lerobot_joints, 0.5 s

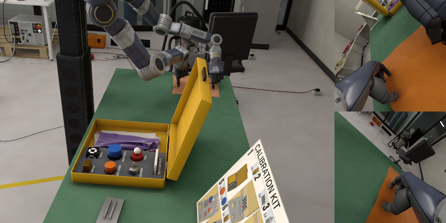R joints -24 41 -56 54 51 -46 -35, 365 248 16, 7 2 -100, -4 100 2, 26, tips 14 17 125, 15 74 125, 6 43 74, -10 40 66, -21 39 59. L joints 39 52 -63 38 86 -74 -105, 556 261 15, 11 -1 -99, -5 100 -1, 32, tips 14 -14 124, 15 -78 125, 7 -44 74, -10 -40 66, -22 -39 59. Torso joints 664. Base. Camera 424 -1389 771, -6 86 -50, 99 10 6
{"right_j1.pos": -23.8, "right_j2.pos": 41.2, "right_j3.pos": -56.5, "right_j4.pos": 53.7, "right_j5.pos": 51.2, "right_j6.pos": -46.2, "right_j7.pos": -35.5, "right_grip.pos": 27, "right_thumb_x.pos": 14.4, "right_thumb_y.pos": 17.3, "right_thumb_z.pos": 124.5, "right_index_x.pos": 15.3, "right_index_y.pos": 73.8, "right_index_z.pos": 125.1, "right_middle_x.pos": 6.4, "right_middle_y.pos": 43.4, "right_middle_z.pos": 74.1, "right_ring_x.pos": -10.0, "right_ring_y.pos": 40.2, "right_ring_z.pos": 65.5, "right_little_x.pos": -21.2, "right_little_y.pos": 39.2, "right_little_z.pos": 59.2, "left_j1.pos": 38.6, "left_j2.pos": 51.7, "left_j3.pos": -62.9, "left_j4.pos": 37.5, "left_j5.pos": 86.3, "left_j6.pos": -73.7, "left_j7.pos": -105.3, "left_grip.pos": 34, "left_thumb_x.pos": 14.2, "left_thumb_y.pos": -13.8, "left_thumb_z.pos": 124.4, "left_index_x.pos": 14.9, "left_index_y.pos": -78.4, "left_index_z.pos": 125.0, "left_middle_x.pos": 6.5, "left_middle_y.pos": -43.8, "left_middle_z.pos": 73.8, "left_ring_x.pos": -10.0, "left_ring_y.pos": -40.0, "left_ring_z.pos": 66.1, "left_little_x.pos": -21.7, "left_little_y.pos": -39.4, "left_little_z.pos": 59.2, "t1.pos": 664.1, "forward.pos": 0.0, "left.pos": 0.0, "turn_left.pos": 0.0}

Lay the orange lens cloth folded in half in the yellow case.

{"right_j1.pos": -24.0, "right_j2.pos": 41.2, "right_j3.pos": -56.4, "right_j4.pos": 53.3, "right_j5.pos": 51.5, "right_j6.pos": -45.8, "right_j7.pos": -35.8, "right_grip.pos": 21, "right_thumb_x.pos": 15.8, "right_thumb_y.pos": 23.4, "right_thumb_z.pos": 124.7, "right_index_x.pos": 14.6, "right_index_y.pos": 73.4, "right_index_z.pos": 125.7, "right_middle_x.pos": 6.4, "right_middle_y.pos": 43.8, "right_middle_z.pos": 74.5, "right_ring_x.pos": -10.2, "right_ring_y.pos": 40.4, "right_ring_z.pos": 66.0, "right_little_x.pos": -20.9, "right_little_y.pos": 39.2, "right_little_z.pos": 59.9, "left_j1.pos": 38.5, "left_j2.pos": 51.8, "left_j3.pos": -62.8, "left_j4.pos": 37.1, "left_j5.pos": 86.4, "left_j6.pos": -73.7, "left_j7.pos": -105.6, "left_grip.pos": 28, "left_thumb_x.pos": 16.3, "left_thumb_y.pos": -18.2, "left_thumb_z.pos": 124.7, "left_index_x.pos": 14.9, "left_index_y.pos": -77.4, "left_index_z.pos": 125.0, "left_middle_x.pos": 6.5, "left_middle_y.pos": -43.8, "left_middle_z.pos": 73.9, "left_ring_x.pos": -10.1, "left_ring_y.pos": -40.2, "left_ring_z.pos": 66.1, "left_little_x.pos": -21.3, "left_little_y.pos": -39.4, "left_little_z.pos": 59.6, "t1.pos": 663.8, "forward.pos": -0.2, "left.pos": -0.3, "turn_left.pos": 0.0}
